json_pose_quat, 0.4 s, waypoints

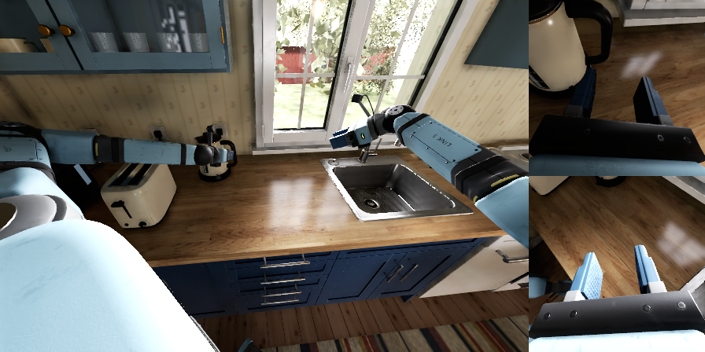R 722 222 332, -15 82 -54, 98 18 0, 44. L 553 631 202, 82 34 -46, 40 -91 4, 50. Camera 134 56 590, 62 51 -59, 64 -77 0
{"right": {"position": [0.722, 0.222, 0.332], "rotation": [0.366, -0.563, -0.675, -0.306], "gripper": 0.044}, "left": {"position": [0.553, 0.631, 0.202], "rotation": [0.092, -0.834, -0.185, -0.512], "gripper": 0.050}}

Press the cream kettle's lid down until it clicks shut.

{"right": {"position": [0.723, 0.222, 0.333]}, "left": {"position": [0.554, 0.632, 0.200]}}
